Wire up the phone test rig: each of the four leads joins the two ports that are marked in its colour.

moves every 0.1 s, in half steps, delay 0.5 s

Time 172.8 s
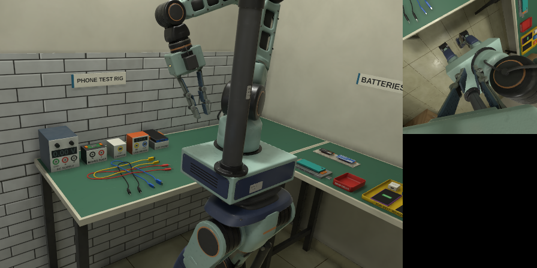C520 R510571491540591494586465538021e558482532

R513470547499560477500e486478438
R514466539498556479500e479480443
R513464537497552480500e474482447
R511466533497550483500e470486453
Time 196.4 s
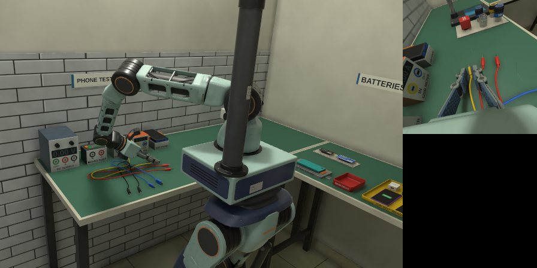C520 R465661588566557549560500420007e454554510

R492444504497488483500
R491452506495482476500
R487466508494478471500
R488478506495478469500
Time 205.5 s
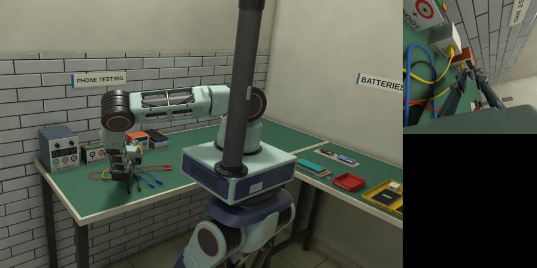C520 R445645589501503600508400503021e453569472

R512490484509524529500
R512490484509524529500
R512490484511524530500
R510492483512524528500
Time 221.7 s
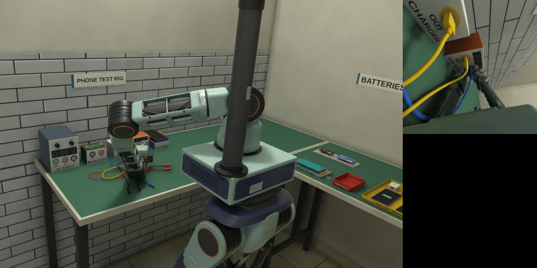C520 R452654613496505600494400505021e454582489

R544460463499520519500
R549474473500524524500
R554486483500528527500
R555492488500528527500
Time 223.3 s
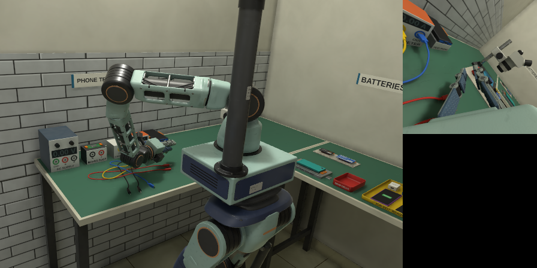C520 R484644592546519587552415491021e452553490

R485502489500526527500
R481502489500526527500
R479504488500526527500
R478504489499526529500
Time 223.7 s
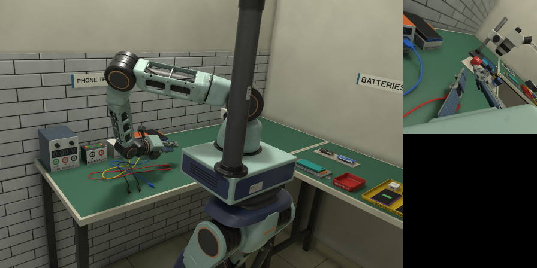C520 R485644589558530576565427479021e453545497

R481502489498526526500
R484502488498526526500
R487502488499526529500
R488500489499526529500
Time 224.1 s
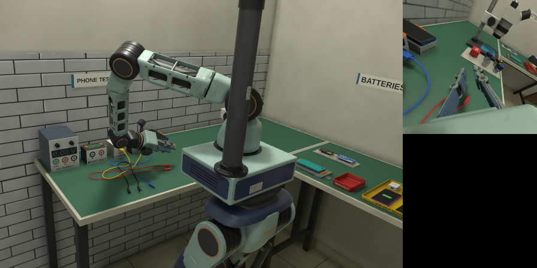C520 R481644587564542564573442465021e455538504

R493500490500526527500
R495502489500526527500
R498500489500526527500
R500500490498526526500
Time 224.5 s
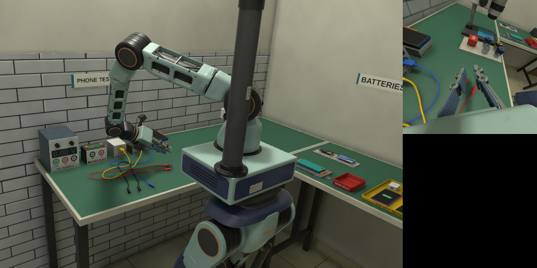C520 R477645584565557550575457450021e459531510

R503500490497526528500
R505498489499526529500
R508498489500526527500
R510500490498526526500
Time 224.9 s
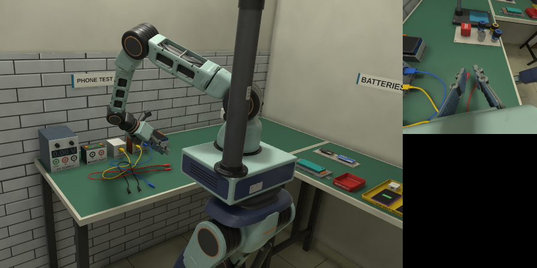C520 R476645581561570538571473435021e463524515

R510500490498526526500
R510502490500526527500
R508504489500522524500
R507506490498518520500
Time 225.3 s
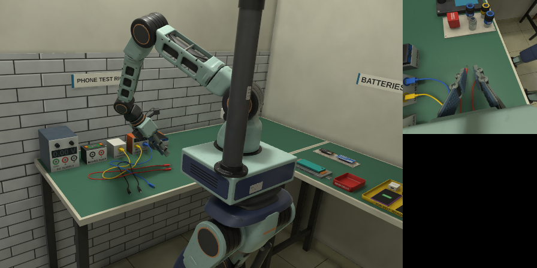C520 R477645579551582526561486422021e469516519

R506510495498516516500
R504512498500510510500
R501510498499504504500
R501506498499502502500
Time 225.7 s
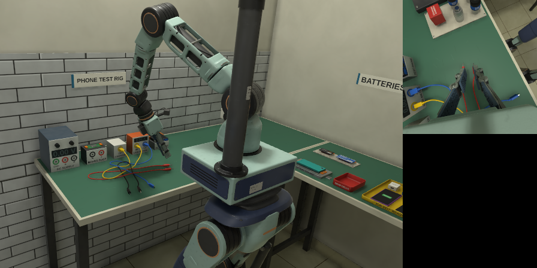C520 R479645577538591518547497412021e476508523

hold
hold
hold
hold
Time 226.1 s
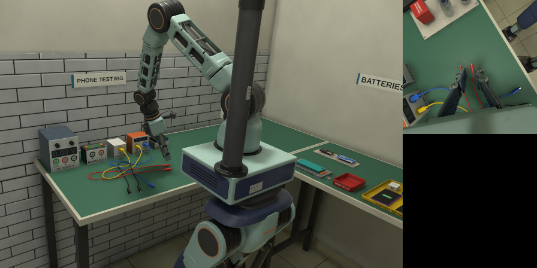C520 R480648576532594514540500408021e479507526

R502524497500502500500e495514511
R502546494
R502550497
R500542497
R501530498
R500520500
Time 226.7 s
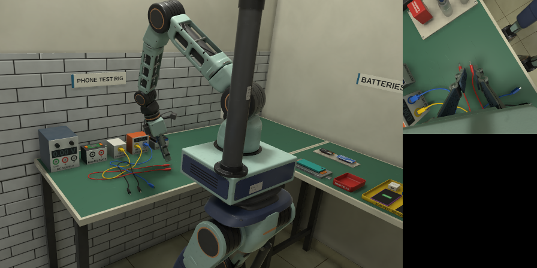C520 R480648576532594514539500408021e479508527

R500510500
R500506500
hold
hold
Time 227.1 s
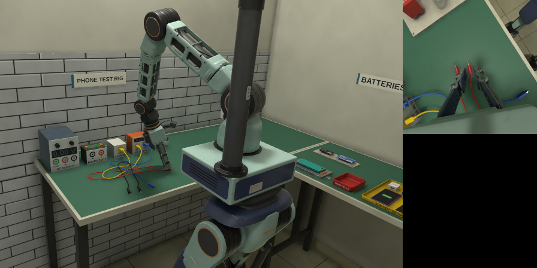C520 R481659575532594513539500408021e475515530

hold
R500506500502500501479
hold
hold
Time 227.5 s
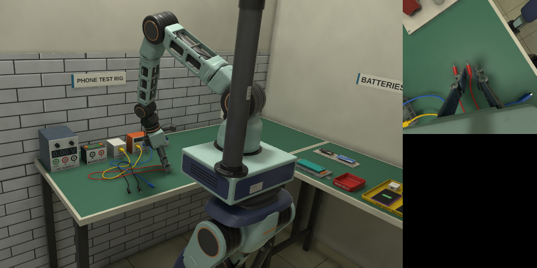C520 R481660575532594513539500408021e474516530

hold
hold
hold
R492490501500496500500
R481460496500490500500
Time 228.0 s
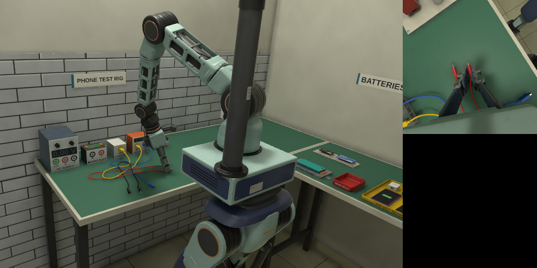C520 R481660574532594513539500408010e474516530

R465444487500480500500
R450452481500470500500
R441468480500466500500
R436478479501464498500
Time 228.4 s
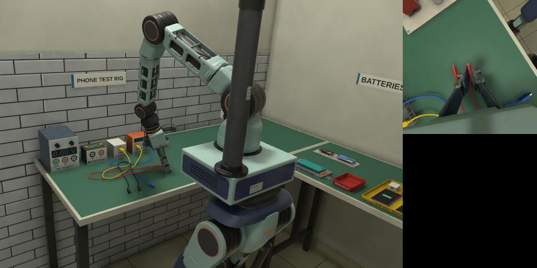C520 R480660575532594514540500408009e474515529

R436486479501464498500
R436490479500464500500e495494479
R440490481500464500500
R438488480499462502500
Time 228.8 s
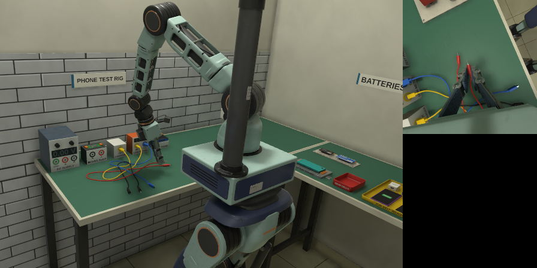C520 R470650571528594520557500418009e476508521

R438490480499464502500
R438490480500464500500
R439490478500462500500
R438490480502462501500
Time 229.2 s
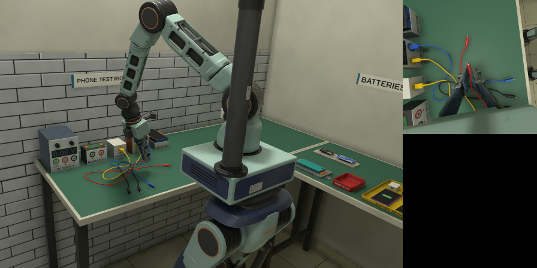C520 R456647567522594527578500437009e474506515

R438490480502464501500
R439490478500464500500
R440490481500464500500
R441490482500464500500
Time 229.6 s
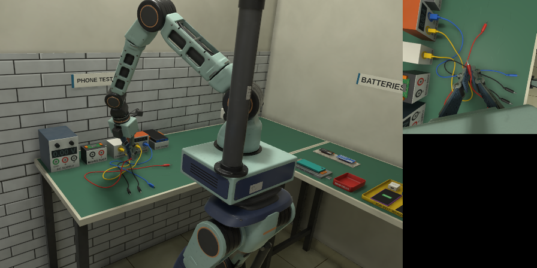C520 R443644562513594532592500461009e473506511

R440490481500464500500
R440490481500464500500
R440490481500464500500
R440490481500462500500
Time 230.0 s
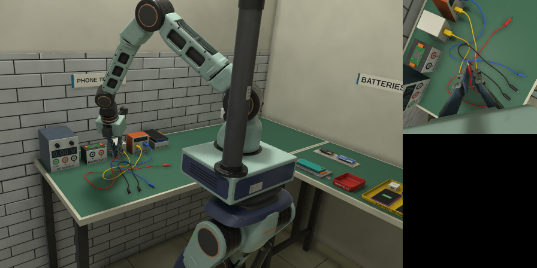C520 R429642558504594535599500489009e472506509

R438488483500464500500e502506518
R437488484500464503500
R439490486499464502500
R439490486500464500500
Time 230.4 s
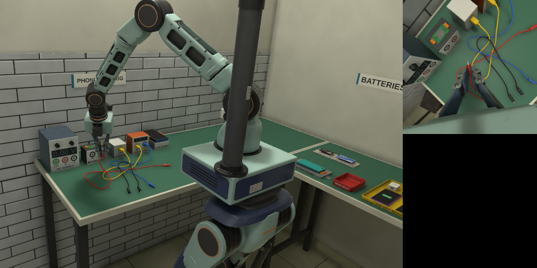C520 R416640553495594534599500517009e472507509

R443490491500468500500
R447492494500472500500
R459494502500480500500
R470496508500488503500
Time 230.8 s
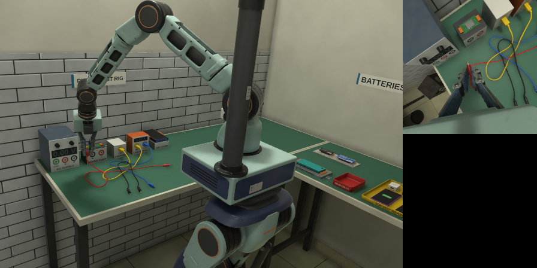C520 R402638550485594531590500543009e472509513

R483498507
R492500504500498500500
R496500502
hold
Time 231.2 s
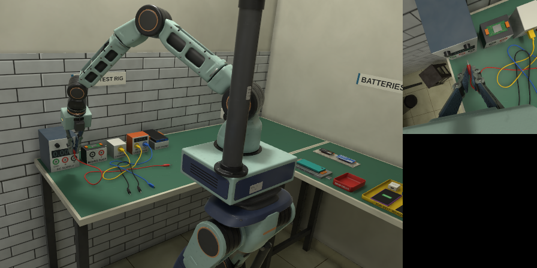C520 R391636549480594528579499561009e470513518

hold
hold
hold
hold
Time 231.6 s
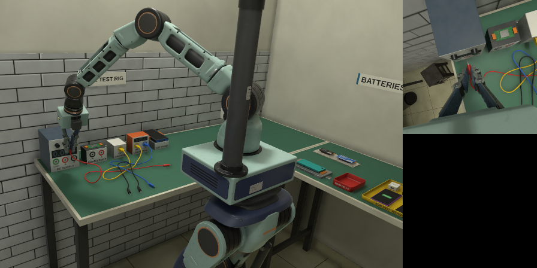C520 R388636550478594527578500563009e470514519

R497528500
R494556501
R496566502
R495556504
R491538509500498500500
R488522513
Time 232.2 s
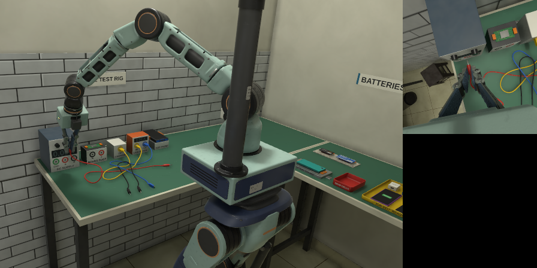C520 R388637550478594527578500563009e469515519

R489508515
R493502510
R493498510500500503500
R493498510
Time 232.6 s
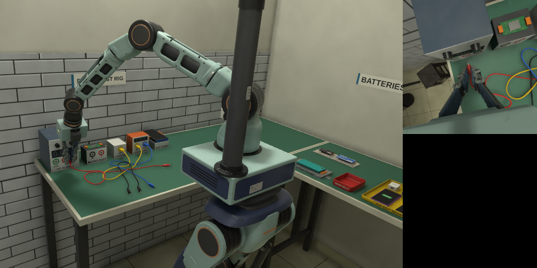C520 R386650551479594527577499563009e465524519

R495498506
hold
hold
R495498506
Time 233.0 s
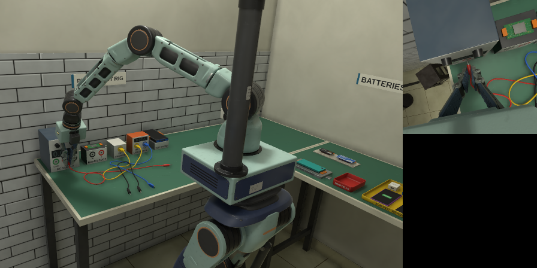C520 R384651553478594527577500564009e464527521

R493498510502500501500
R491498513
R492496514503502502500
R491496516
R490496517
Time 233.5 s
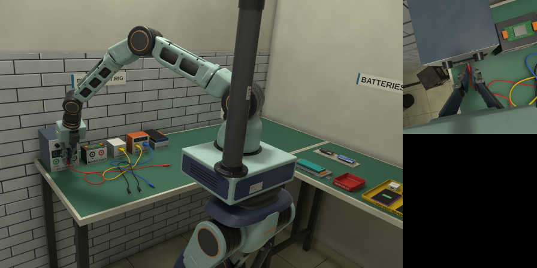C520 R384651554478594527577500564009e464527522

R491496516503500502500
R492496514
R492496514
hold
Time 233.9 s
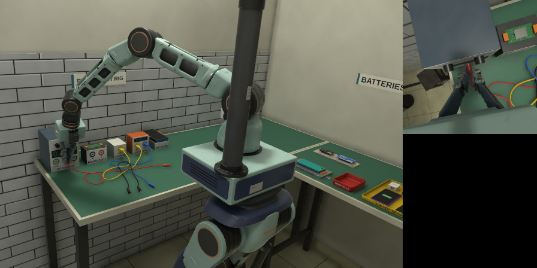C520 R383651555478594527578500563009e464529522

hold
R490494517
R489494519
hold
hold
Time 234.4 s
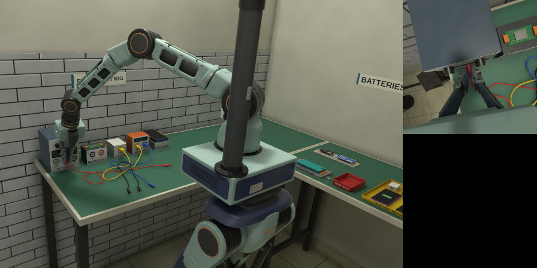C520 R382651556478594527577500563009e464529523

R493496513503500502500
R498500503502500501500
R501500498
R502502497500498500500
R504502495
hold
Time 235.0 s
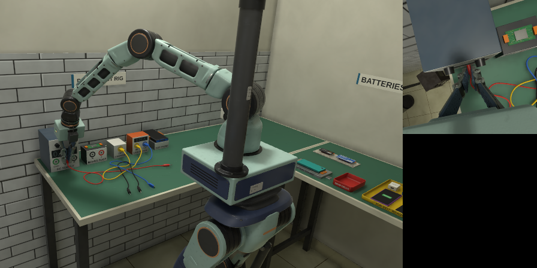C520 R382651556478594527578500563009e464530523

hold
R500500500500500500500
hold
hold
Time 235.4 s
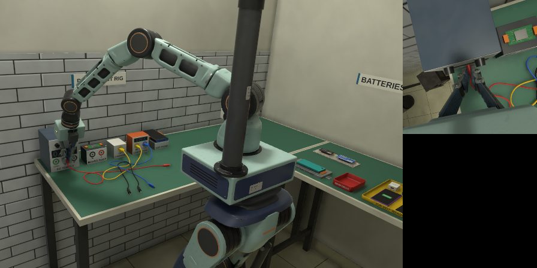C520 R382651556478594527577500564009e464529523

hold
R501500498500500500511
hold
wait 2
R506492495498496499500
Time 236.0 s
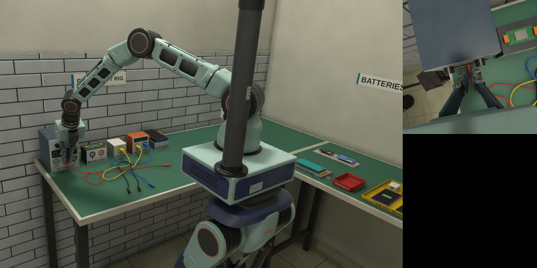C520 R382651556478594527577500564009e464529522

R522474479500490497500
R539466469500480497500
R549478466500470500500
R553496471500466500500
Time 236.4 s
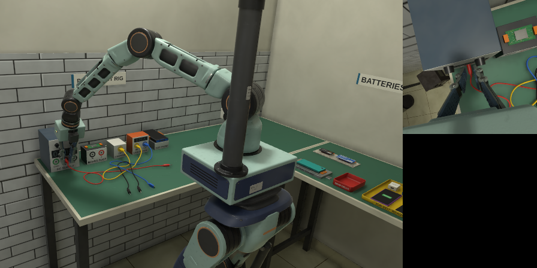C520 R382651556478594527577500564021e464529522

R553508471498464499500
R550514472498462499500
R548520475500462497500
R545522476500462497500
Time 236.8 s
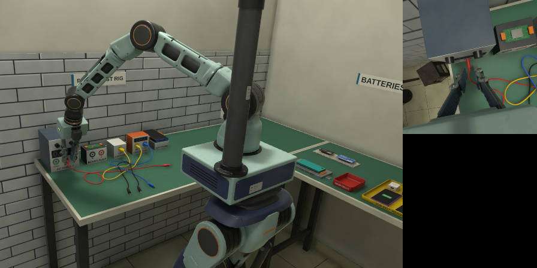C520 R388646551476594524569499572021e469518522

R545520478500464500500
R546518481500464500500
R543516482498464499500
R542514483498462499500
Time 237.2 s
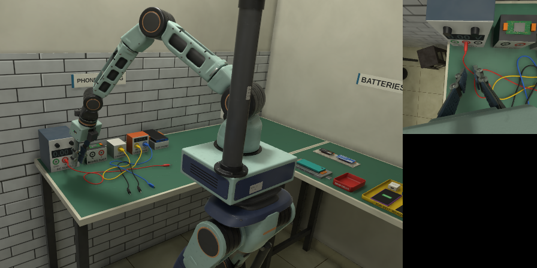C520 R400647545470594517547500588021e474512525

R538512485500462500500
R537510487501462498500
R535506489500464497500
R535502493498464499500
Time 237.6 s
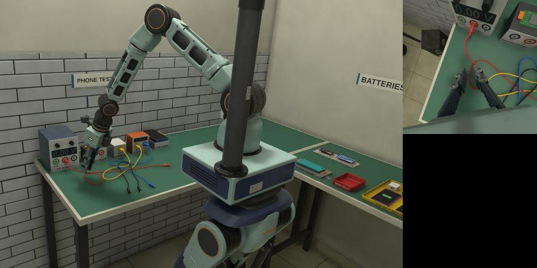C520 R409652540466594508520499598021e478510530

R534500495498464499500
R530496497500462500500
R526492499500464500500
R524490500498464499500
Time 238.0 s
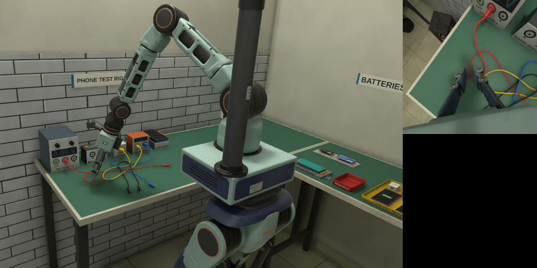C520 R418654537466594498491499600021e486512541

R523488502498462499500
R522486504500462500500
R522486501500464500500
R522488501498462499500e550538536
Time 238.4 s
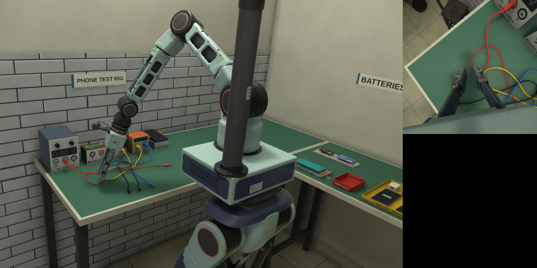C520 R424653536468594489464499593021e500517556

R522488504498462499500e544540532
R523488502500462500500
R523490499500464500500
R524492498500462500500
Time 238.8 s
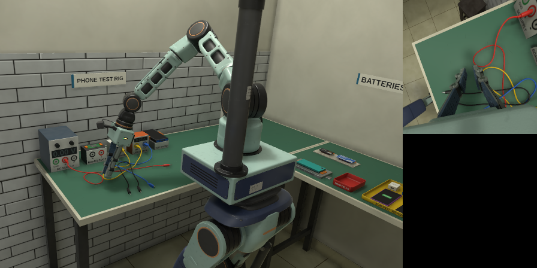C520 R429650536473594481440499580021e512525566

R526492499500462500500
R527492497498464499500
R526494494498464499500
R529496494500462500500
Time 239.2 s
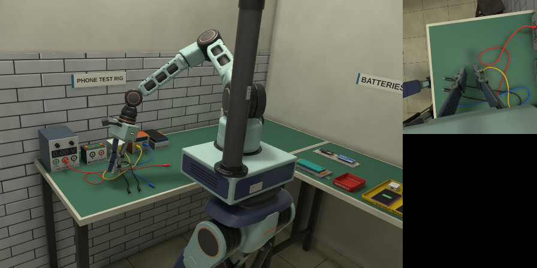C520 R434647536480594473419499559021e520531572

R529498494500462500500
R529498494501462498500e504516505
R529500491501462498500
R530500489500464500500
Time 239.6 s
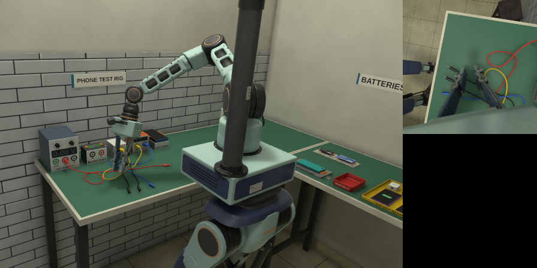C520 R440645536488594468406500535021e523535574

R531502491498464499500
R533502492500464497500
R530504492501464498500
R527506490500466500500
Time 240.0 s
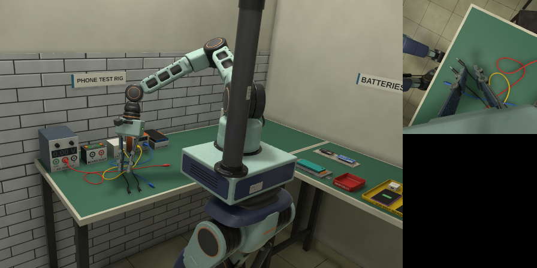C520 R447644535498594467400500506021e524538575

R523508492500472500500
R519510494500478500500
R514512495500484500500
R507512497498492499500
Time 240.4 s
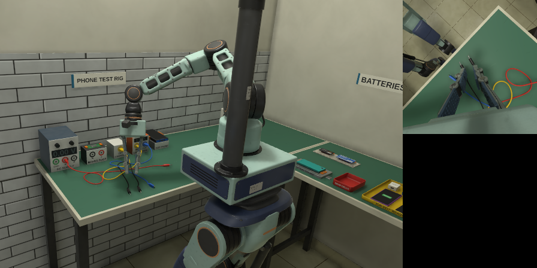C520 R454645533507594467402500478021e524539575

R503506500
R502502501500500500500
R500500500
hold
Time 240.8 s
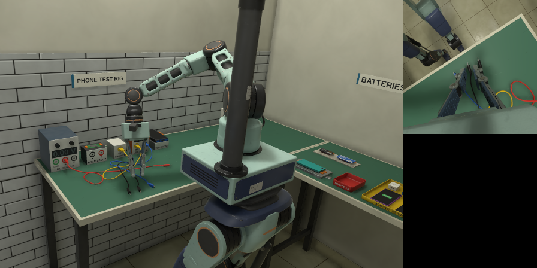C520 R458647531513594469409500459021e523540575

hold
hold
R499524502e493520503
R498546503e489534505
